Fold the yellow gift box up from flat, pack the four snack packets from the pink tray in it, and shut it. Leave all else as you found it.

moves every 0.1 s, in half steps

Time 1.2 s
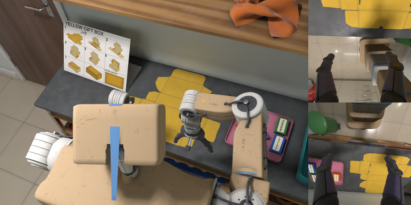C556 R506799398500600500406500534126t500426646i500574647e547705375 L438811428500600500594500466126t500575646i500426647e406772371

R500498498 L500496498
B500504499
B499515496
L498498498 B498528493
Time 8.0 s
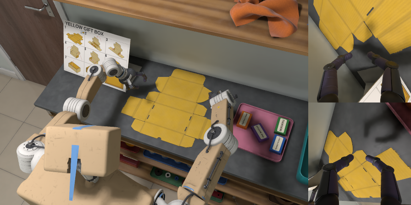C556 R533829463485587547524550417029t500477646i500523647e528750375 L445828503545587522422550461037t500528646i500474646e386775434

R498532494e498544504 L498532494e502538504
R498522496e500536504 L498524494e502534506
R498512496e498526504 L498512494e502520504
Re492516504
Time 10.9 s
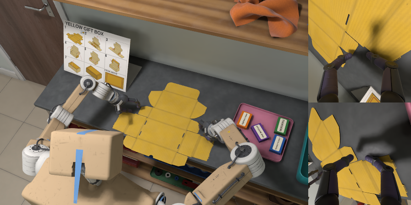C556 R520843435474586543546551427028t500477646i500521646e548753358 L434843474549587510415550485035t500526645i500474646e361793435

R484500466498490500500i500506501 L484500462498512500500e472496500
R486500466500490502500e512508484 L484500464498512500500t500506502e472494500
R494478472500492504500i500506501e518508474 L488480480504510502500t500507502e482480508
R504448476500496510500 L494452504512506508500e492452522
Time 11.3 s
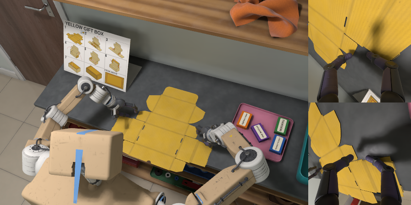C556 R517843429471586541551550430030t500477646i500523647e552753353 L432842468549587506414550491036t500526646i500474646e355791435

R494450452502492530500i500501500 L506454522536508518500t500502500e506438528
R474480410502486554500i500497500 L518480526562516530500t500497499e518442524
R459504382508484568500 L524500524578526532500t500496498e518466514
R453510376514486570500 L524506522584534526500t500497499e506498500
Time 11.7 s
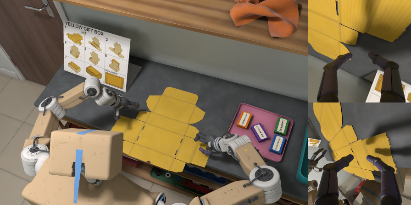C556 R513836417447575540541564434032t500477646i500525647e560758335 L433837474537588530407535513040t500530647i500473646e357781440

R447516380522490562500 L520508520578542516500e468520490
R441520390528492552500 L514510516568552506500e434526480
R430526402538498542500 L504508514548560494500e408510478
R412536418554506534500 L498502514526572480500e404496476
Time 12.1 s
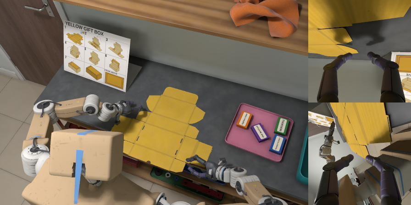C556 R499840391419536546512587453030t500477646i500523647e562771317 L438839479549566557420509559038t500528646i500473646e346783437

R396546438566522522500 L494494512498574468500
R382554467572542508500 L488492504462562460500
R400544486560546498500 L482490496432542460500
R444522494532530498500 L478492490416522466500
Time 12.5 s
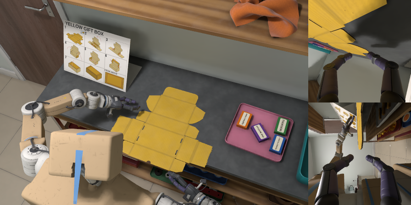C556 R480848384428505569499600491030t500477646i500523647e552799315 L438839479578558522452533581038t500528646i500473646e337781435

R482506496510512500500 L478494486410508474500
L480498482406500478500
L484498484422496484500
L492498490458496492500
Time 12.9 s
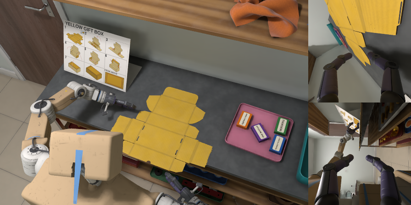C556 R476849384434500575500600500030t500477646i500523647e549803314 L434839475588545485466583545038t500528646i500473646e347783437

hold
hold
hold
R500498500
L498496498
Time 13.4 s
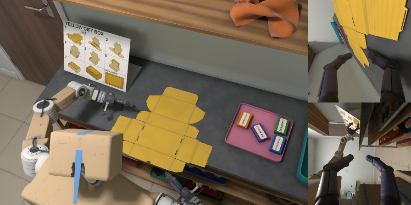C556 R476849384434500575500600500030t500477646i500523647e549803314 L433838474589541481467588535038t500528646i500473646e348783438

R500496500 L498494496
hold
R498496498
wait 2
R494498514t500505500i500494500
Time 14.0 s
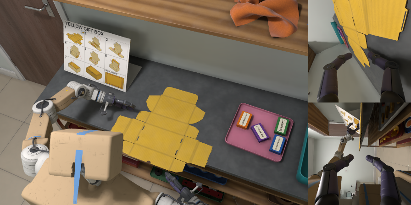C556 R476849384434500575500600500030t500477646i500523647e549802314 L433838474589541481467588535038t500528646i500473646e348783438

R488498530500502500500
R488496538t500506500i500493500 L498496498
R492498536t500506500i500493499
R498498534t500505500i500493500
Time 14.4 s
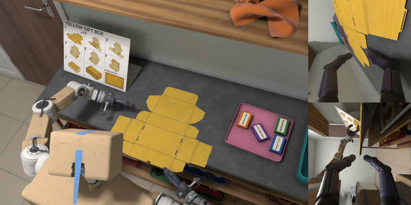C556 R474849391435500576500600500017t500483646i500516647e547804318 L433838474589541481467588535038t500528646i500473646e348783438

R502496530t500506500i500494500
R502496518t500506500i500494500
Rt500506500i500494500
Rt500506500i500494500 L500496496
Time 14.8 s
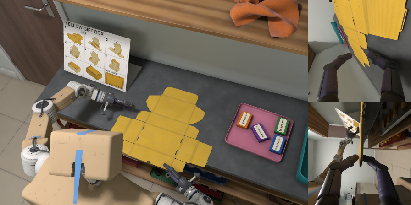C556 R475849396435500576500600500004t500489646i500510647e547804320 L433838474589541481467588535038t500528646i500473646e348783438

Rt500501499i500498499
Rt500512494i500481490
R500500498502500500500t500523485i500465476
R500504498508500496500t500530479i500457465
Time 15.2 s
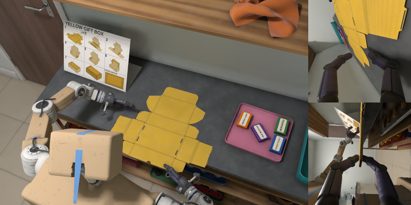C556 R475849396435500576500600500000t500493645i500507646e547805320 L433838474589541481467588535038t500528646i500473646e348783438

R498508496514500494500i500459467
R500516496524500490500i500459467
R500522498532498486500
R500524500532500486500t500528481
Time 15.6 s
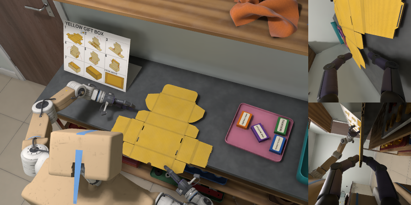C556 R475852396434492575507598516000t500494644i500506646e542810321 L433838474589541481467588535038t500528646i500473646e348783438

R502522502530500486500
R502516502522500490500
R500510502516500494500
R500504500
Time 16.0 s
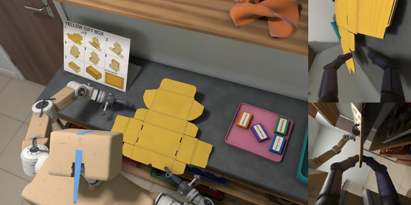C556 R475856396433485573514593533000t500494644i500506646e534816322 L433838474589541481467588535038t500528646i500473646e348783438

hold
hold
hold
L528492484500512496500t500495500i500504500
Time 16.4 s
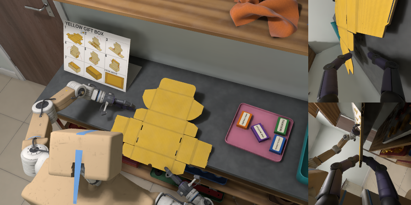C556 R475856396433484573514593534000t500494644i500506646e534817321 L433838474589541481467588535038t500528646i500473646e348783438

L556486470500522492500
L572488466502520492500t500495500i500504500
L572494466502514496500t500495500i500504500
L572496466502510496500t500495500i500504500
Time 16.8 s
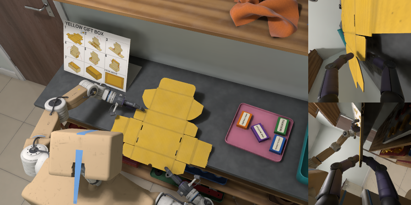C556 R475856396433484573514593534000t500494644i500506646e534817322 L446836468588537470476589539028t500522646i500478646e361783439

L568496468500508496500t500495500i500504500
L544498478500506498500t500495500i500504500
Lt500495500i500504500
Lt500495500i500504500
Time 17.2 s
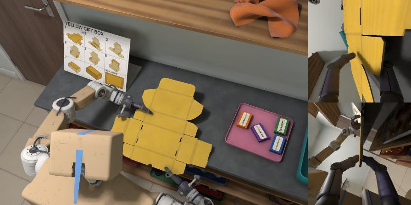C556 R475856396433484573514593534000t500494644i500506646e534817322 L456837464587536466480589541017t500516646i500482646e369783439

Lt500495500i500504500
Lt500495500i500504500
R498496498496500500500 Lt500495500i500504500
R498484496478500510500 L500502500498498500500t500495500i500504500
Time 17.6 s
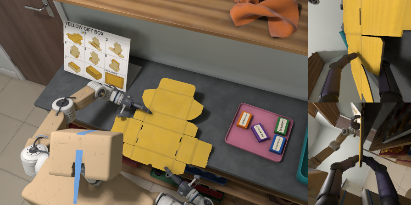C556 R475856396433485573514594532000t500494644i500506646e534816322 L455837464587536466479589541007t500510646i500486646e369783439

R496470492454498520500 L500508502496498502500t500495500i500504500
R496462492428498530500e578422500 L502514502500500500500t500499500i500504500
R498460494414498536500e576412500 L502512500506502498500t500501500i500505500
R500464496422500534500e558424500 L500508498512504496500t500488494i500516492
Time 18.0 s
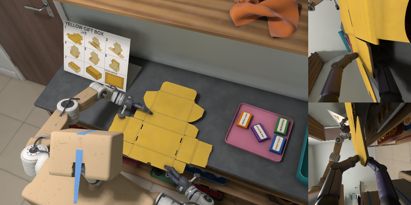C556 R475850395434509574491598481000t500494644i500507646e548803321 L456840465587536466480589542001t500509647i500491647e373784438

R500468500432500528500 L498504498516506496500t500475485i500531480
R500472504440498524500 L498502498516506496500t500466476i500540468
R500472506444498524500 L498500498518504496500t500468477i500539470
R502472508442498526500 L498500496520506496500t500468478
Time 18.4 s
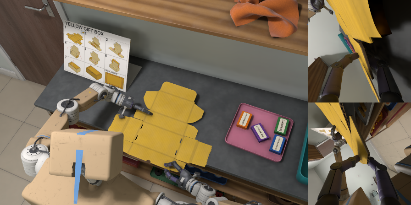C556 R475845396430527567475578443000t500495644i500508646e556790321 L456841465587537467485584553000t500506646i500492645e373785438

R502472510442500526500 L498500496522508496500
R504472514442500524500t500526483i500457465 L498500494524510494500
R506472518438500526500 L498500494526510494500
R510468528420500534500e506452552 L498502492536514494500
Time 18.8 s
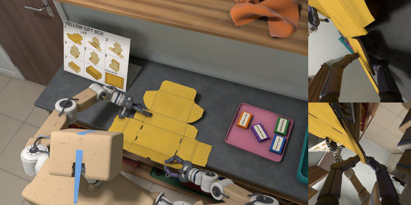C556 R476840398424539552464540416000t500495643i500509647e559781324 L456841465586538467493574567000t500507646i500492645e371785438

R514462540402500542500e496452576 L498500490548518490500
R518466546396502538500 L496492488560524486500
R518474548400504532500 L494484486568528484500
R518486548404506528500 L492482484570530482500
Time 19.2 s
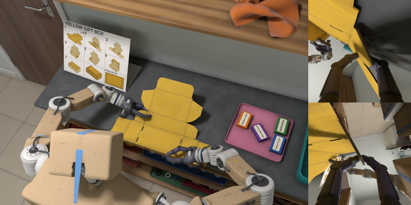C556 R479835406413544523461467414000t500495644i500508647e557774339 L455840463586541469513540591000t500506646i500491646e364782439

R518492546410508526500 L490480482566528480500
R510494530442506516500 L492486488542518488500
R502496510 Li500541468
Rt500526484i500456464 L498498498506502500500
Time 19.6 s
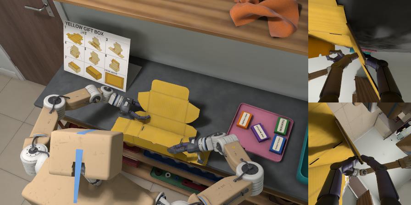C556 R481834411409540510464436432000t500495644i500508647e551775351 L454838461586542470526517595000t500506645i500491646e359779440

hold
R500498498498500500500
hold
hold
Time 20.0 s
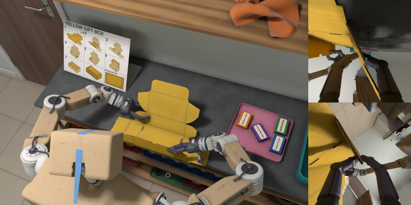C556 R481834411409540510464436432000t500494644i500508647e551775351 L454838461586541469526516595000t500506645i500491646e359779440

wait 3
R498498496
hold
hold
R500496496
hold
R504500508478504504500 L496496496514504498500
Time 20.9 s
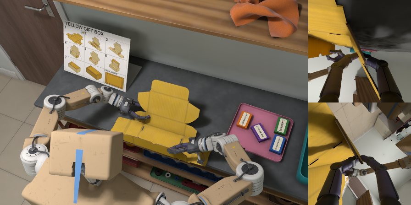C556 R481834411409540510464436432000t500494644i500508647e551775351 L454838461586541469526516595000t500506645i500491646e359779440

R512508524442508514500 L494490488538516490500
R514516534416514518500i500456463 L490488482554524484500
R514522536410518514500 L488488478560526482500
R506512520 L486490476558524482500
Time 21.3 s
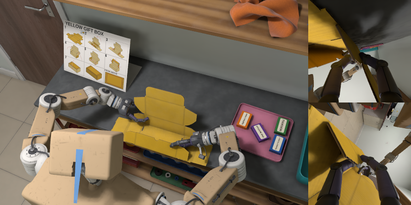C556 R484838418405532499469407479000t500494645i500508646e539779364 L453836457586542471541478589000t500505645i500491646e355777441

R498496500516498498500 L486492474558524480500
R492484480570488490500 L488494474556524480500
R492478468596488480500 L490498474554524480500t500471480i500542468e494488502
R490478466598490476500 L490500476552522482500e496490502
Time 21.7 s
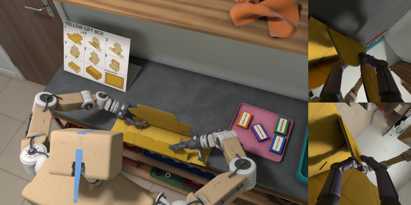C556 R483836414408539510464432437000t500494645i500507646e546777356 L451835452587540472548441565000t500504645i500491646e350774441

R490482468582494480500 L490500480544518484500
R490488474568496484500e536488442 L490502484536516486500
R492490476562498484500 L492504484532514488500
R490492472570498482500 L492506482538516486500
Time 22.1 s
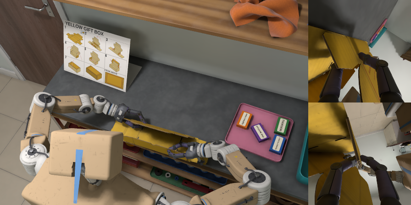C556 R481834410413542527460475412000t500494645i500507646e555775343 L449836449588538473547422542000t500504644i500490646e348773440

R486496462590496474500 L490510478550520482500
R482502456604498468500 L490514478552522480500
R484506456604498466500 L490512482542518484500
R488508466584500470500 L494506492510504498500
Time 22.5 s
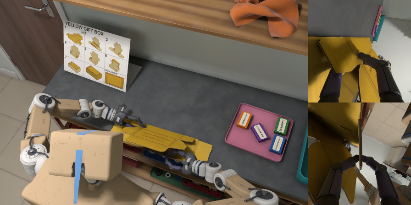C556 R478836403420534549464539415000t500494645i500506645e559779328 L448839445589536472540409511000t500504644i500490646e347775440

R496500484538502486500 L502492508460482518500
R500494498506502500500 L506484520430470528500
R502492502492500504500 L506482522430470528500t500473482i500543466
R500494500490500502500e502488510 L506486518440474524500
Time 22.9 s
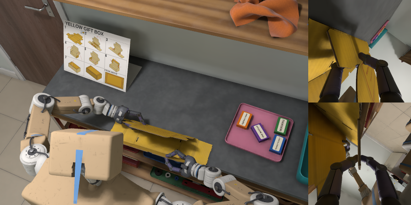C556 R478836402422532554466551421000t500494645i500506645e559781325 L449837449588539472548431554000t500503644i500490646e347774440

R500494500492502502500 L506486516446476522500
R500494500492502502500 L506490516448476522500
Rt500528482i500458466 L508492518448476522500
R500496498496500500500 L510494518446474522500
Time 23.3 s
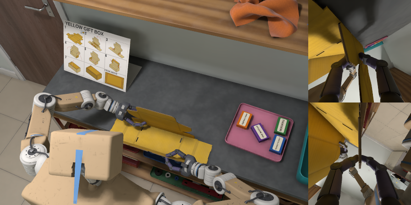C556 R478836402422534553465547419000t500494645i500506645e559779326 L451835453586542471544466583000t500504644i500491646e349774440

L508496518444474520500
R498498498498502498500 L506498518446474520500
R498498498 L508500518444474520500
L508502516446474520500
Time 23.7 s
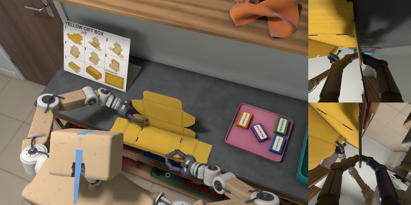C556 R478836402423535553464546418000t500494645i500506645e559779326 L452836457585542470529509595000t500504644i500491645e353777440

L508502516446474520500
L506500512456478516500
L502500506
L500498500494496502500
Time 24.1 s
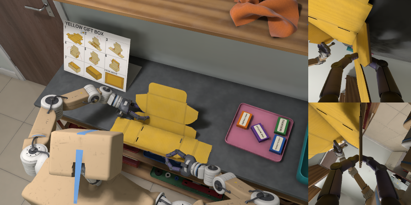C556 R478836402423535553464546418000t500494645i500506645e559779326 L453836459585542469516535592000t500504645i500492645e357779440

hold
hold
R498496498t500516491i500474484 L498498498t500483491i500526485
R498494498t500502499i500497499 L496498500t500498499i500503499
R498494498t500498500i500502500 L494496500t500502500i500498500
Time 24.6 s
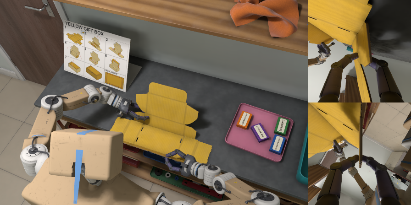C556 R478835402423535553464546418000t500492645i500507646e560779326 L453837459585542469516535592000t500506645i500491646e357779440

R496490496t500496500i500504500 L488496502t500504500i500496500
R492470484t500493500i500507500 L462494514t500511500i500491500
R488448480496500498500t500492500i500508500 L434494526t500522499i500480500
R488448512474504492500t500495501i500506501 L418494532t500519500i500485501
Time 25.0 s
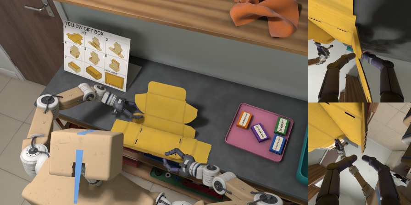C556 R476830400423536553464545418010t500486645i500513646e561776324 L446836462585542470515535592018t500517646i500482646e352778440

R490460550450506484500 L416496530504504502500t500511501i500491501
R496476580434510476500e473418632 L430506516522516508500t500502501
R498488594432512472500e445412656 L448516498542530514500
R490510588444510474500 L468524480554538518500
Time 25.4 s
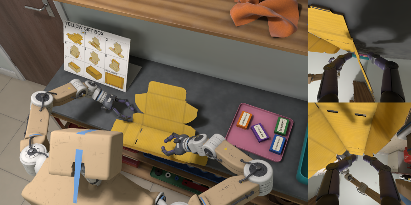C556 R476826416435568534462510408016t500484646i500516647e556761346 L431839466578554468527517595038t500527646i500473647e348772441

R478530578458508476500 L480522474554538518500e510440508
R470552560476504478500 L490512480534524512500e512462508
R468558550490502482500 L498502490
R478542528
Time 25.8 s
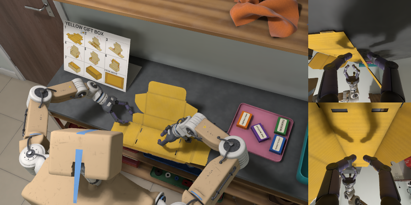C556 R470837429445581523461500408016t500484646i500516647e539759368 L428842463569565470540500592037t500527646i500473647e348764442

R492514508500502496500
hold
hold
hold
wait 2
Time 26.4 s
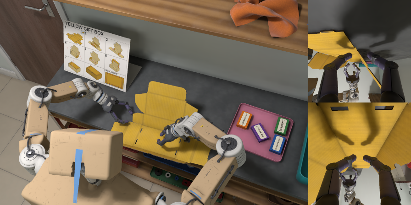C556 R470838429446581523460500408016t500484646i500516647e537760370 L428842463569565470540500592037t500527646i500473647e348764442

L502496496
hold
hold
hold
R496520496500494500500 L498504494500496500500
